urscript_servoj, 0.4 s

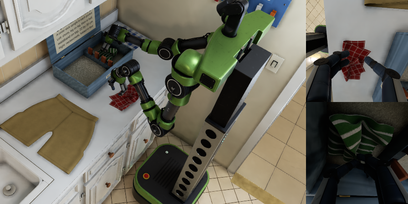R joints -13 46 45 -36 -65 -91, 804 -95 55, 29 18 -94, -49 87 1, 0, tips 0 -3 142, 12 7 145, -12 3 143. L joints -8 0 133 -8 -94 -171, 459 179 133, -2 0 -100, 100 7 -2, 35, tips 0 26 146, 12 -26 147, -12 -26 147. Torso joints 666. Base. Camera -259 1169 1539, 28 -58 -77, -79 -59 15
servoj([-0.2335, 0.8039, 0.7833, -0.6349, -1.1407, -1.5841]) # right
rq_move(255) # right
set_thumb([0.000, -0.003, 0.142]) # right
set_index([0.012, 0.007, 0.145]) # right
set_middle([-0.012, 0.003, 0.143]) # right
servoj([-0.1476, -0.0048, 2.3131, -0.1348, -1.6399, -2.9848]) # left
rq_move(184) # left
set_thumb([0.000, 0.026, 0.146]) # left
set_index([0.012, -0.026, 0.147]) # left
set_middle([-0.012, -0.026, 0.147]) # left
set_torso([0.666])
set_base([0.000, 0.000, 0.0000])

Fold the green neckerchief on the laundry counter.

servoj([-0.2668, 0.7376, 1.0721, -0.6829, -1.2501, -1.8587]) # right
set_thumb([0.000, 0.008, 0.135]) # right
set_index([0.012, -0.005, 0.139]) # right
set_middle([-0.012, -0.004, 0.140]) # right
servoj([-0.1487, -0.0043, 2.3129, -0.1358, -1.6400, -2.9842]) # left
rq_move(185) # left
set_middle([-0.012, -0.025, 0.147]) # left
